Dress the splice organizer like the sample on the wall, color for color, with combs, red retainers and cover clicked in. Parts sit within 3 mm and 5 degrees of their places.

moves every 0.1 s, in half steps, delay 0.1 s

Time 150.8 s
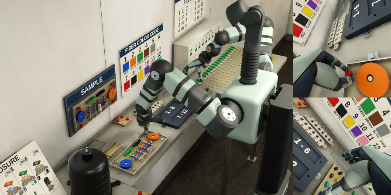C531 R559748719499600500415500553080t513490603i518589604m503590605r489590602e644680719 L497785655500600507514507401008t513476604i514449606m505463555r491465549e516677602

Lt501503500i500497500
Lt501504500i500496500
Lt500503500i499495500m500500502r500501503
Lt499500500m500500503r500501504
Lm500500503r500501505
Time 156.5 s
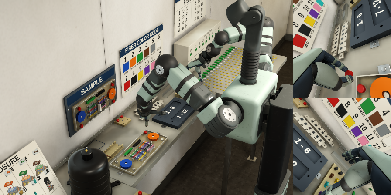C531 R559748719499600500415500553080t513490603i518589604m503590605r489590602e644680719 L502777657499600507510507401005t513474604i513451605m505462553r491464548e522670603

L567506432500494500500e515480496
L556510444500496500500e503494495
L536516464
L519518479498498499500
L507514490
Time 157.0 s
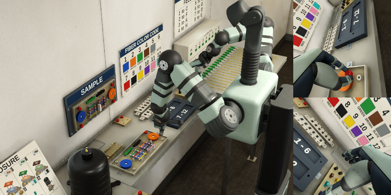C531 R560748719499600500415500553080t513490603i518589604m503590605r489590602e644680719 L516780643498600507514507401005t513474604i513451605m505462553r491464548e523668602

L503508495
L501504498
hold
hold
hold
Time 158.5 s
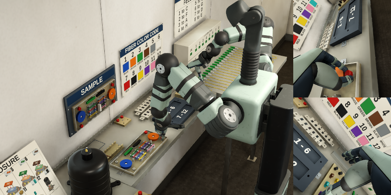C531 R559748719499600500415500553080t513490603i518589604m503590605r489590602e644680719 L516784643498600506515506401005t513474604i513451605m505462553r491464548e521671603

Lt501491498i501508497
Lt500497499i500503499
Lt500501500i500499500
hold
Lt500501500i500499500
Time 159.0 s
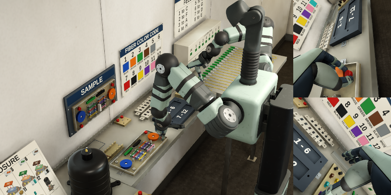C531 R559748719499600500415500553080t513490603i518589604m503590605r489590602e644680719 L516784643499600506515506401007t512475604i513449606m505462553r491464548e521671603

Lt500501500
Lt501503500i500497500
Lt500505500i499494500m500500502r500501502
Lt500504500m500502504r500501504
Lt500501500i500497500m500501506r500501505
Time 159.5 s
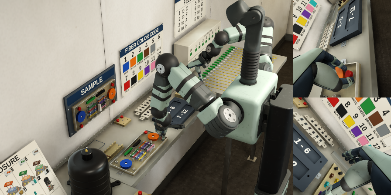C531 R559748719499600500415500553080t513490603i518589604m503590605r489590602e644680719 L516784643499600506515506401014t512479604i512444606m505463555r492465549e521671603

L501496498m500500503r500501505
L501486498m500500502r500501504
L497476501m500500502
L480478513501502503500m500500502r500500502
L458484527500502507500m500500502
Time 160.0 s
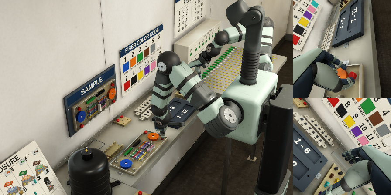C531 R560748719499600500415500553080t513490603i518589604m503590605r489590602e644680719 L515781644498600506514506401013t513479604i513443606m505464560r492466555e523668602

L439490541498504511500m500500502
L430494552498506513500
L426498554500506514500m500500502
L426498554501506517500
L427498552500506519500
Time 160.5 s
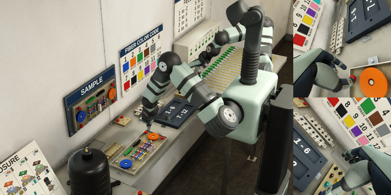C531 R559748719499600500415500553080t513490603i518589604m503590605r489590602e644680719 L495779658486599505509507401013t513479604i513443606m506464562r492466556e523672607

L427498552500508519500
L426500554501508520500
L426500554501508520500
L427500552501506517500
L428500551500504514500
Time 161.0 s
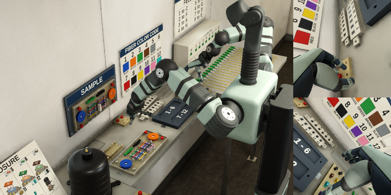C531 R559748719499600500415500553080t513490603i518589604m503590605r489590602e644680719 L475779674470595506501507400013t513479604i513443606m506464562r492466556e520684612

L436500546501504513500
L447502537501504510500
L464508522500502507500
L481510511
L492506504
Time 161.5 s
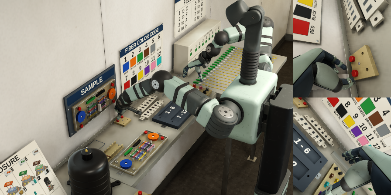C531 R559748719499600500415500553080t513490603i518589604m503590605r489590602e644680719 L462781683463593507498506400013t513479604i513443606m506464562r492466556e517697614

L500504500502500501500
hold
hold
hold
L501506496
L501514496
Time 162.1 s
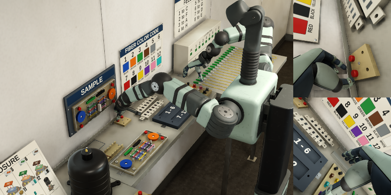C531 R559748719499600500415500553080t513490603i518589604m503590605r489590602e644680719 L462782683462592507498507400013t513479604i513443606m506464562r492466556e516698614

L501516496
L502512497
L502508497
L502506497
hold
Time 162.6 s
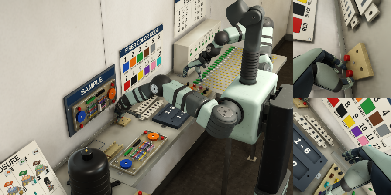C531 R559748719499600500415500553080t513490603i518589604m503590605r489590602e644680719 L462786683462592507498507400013t513479604i513443606m506464562r492466556e516701614

hold
Lt500498500i500503500
Lt500495500i500506500
hold
Lt500495500i500507500
Lt500501500i501507500
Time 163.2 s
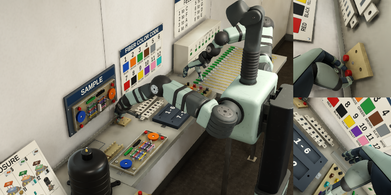C531 R559748719499600500415500553080t513490603i518589604m503590605r489590602e644680719 L462786683462592507498507400007t512475605i513448606m506464562r492466556e516701614

Lt500501500i501508500
Lt500496499i501505498
Lt501491498i502509496m500500498r500500498
Lt501487496i502512494m500500497
Lr500500497
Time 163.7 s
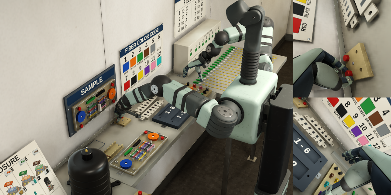C531 R559748719499600500415500553080t513490603i518589604m503590605r489590602e644680719 L462786683462592507498507400005t512475605i513451605m506464561r492466554e516701614

Lt501489497i501510497m500500497
L502498497t501493498i501506498m500500497r500500498
L502494497t501494499r500500498
L501486498i501506498m500500497r500500498
L501478496r500499498
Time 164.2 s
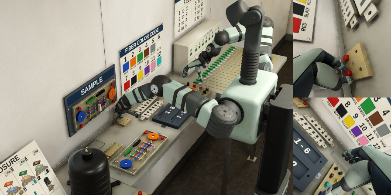C531 R559748719500600500415500553080t513490603i518589604m503590605r489590602e644680719 L462785683463592507498507400005t512475605i513451605m506464557r492466551e516700614

L503468481500498500500m500499499
L503462459500494500500i501505499
L505468431500490500500
L505480410500486500500
L505490398500482500500i501507498
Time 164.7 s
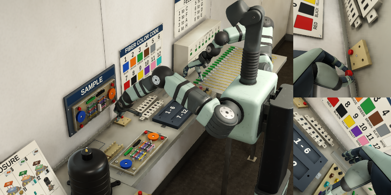C531 R559748719499600500415500553080t513490603i518589604m503590605r489590602e644680719 L462778670462592504505507400006t512474605i513450606m506463556r492465550e518686610

L505496395500480500500t501493498i501508497
L506500396500480500500t502494499i501507498m500500499r500500499
L505500398500478500500i500506498
L505500398500478500500
L505498395500478500500t501494498
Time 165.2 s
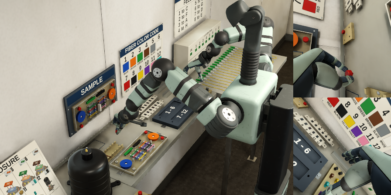C531 R559748719499600500415500553080t513490603i518589604m503590605r489590602e644680719 L464778642462592497524507403006t513475605i513450606m506463555r492465549e517675602

L505498395500478500500t500494498m500500501r500500501
L506500396500480500500
L505500398500482500500
L506502401500482500500
L505506412500486500500
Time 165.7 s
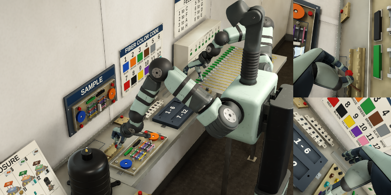C531 R559748719499600500415500553080t513490603i518589604m503590605r489590602e644680719 L465778614463592490542507410006t513475604i513450606m506463556r492465550e514670590

L505512427498490499500
L503516452498492499500
L502518475
L502514489
L501506496
